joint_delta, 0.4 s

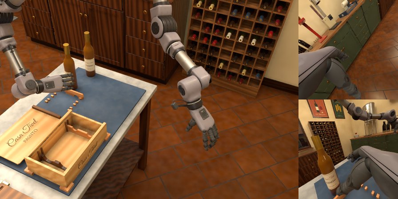R joints -49 34 91 110 -79 -82, -59 -243 155, -53 63 -57, 61 75 26, 91, tips 15 -6 124, 25 100 126, 5 99 126, -16 100 122, -38 95 107. L joints 29 -13 50 160 43 -167, 617 15 160, 0 0 -100, -100 0 0, 96, tips 15 12 123, 26 -105 124, 5 -106 125, -16 -106 122, -40 -102 103. Torso joints 682. Base. Camera 1088 -697 1115, -55 50 -68, 64 77 5

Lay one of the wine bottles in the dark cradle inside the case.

R593431313482365561501t500500499i500500500m500500500r500500500l499503498 L500500499500500500500 B500500500
